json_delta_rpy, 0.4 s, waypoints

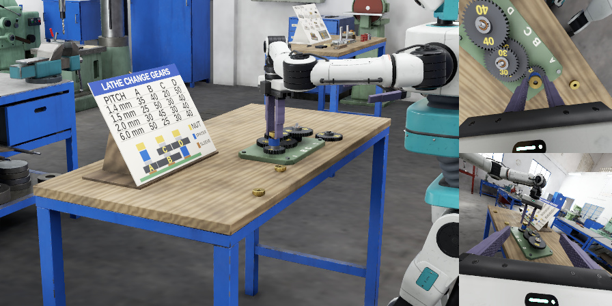R 366 -179 1036, 56 82 -7, 81 -54 22, 128. L 519 126 941, 0 0 -100, -85 53 0, 39. Base. Camera -395 2007 1441, 48 -84 -26, -87 -50 0

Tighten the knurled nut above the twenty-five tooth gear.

{"left": {"position": {"x": 0.1, "y": -0.1, "z": 0.2}, "rotation": {"roll": 0.0, "pitch": 0.0, "yaw": 47.8}}}
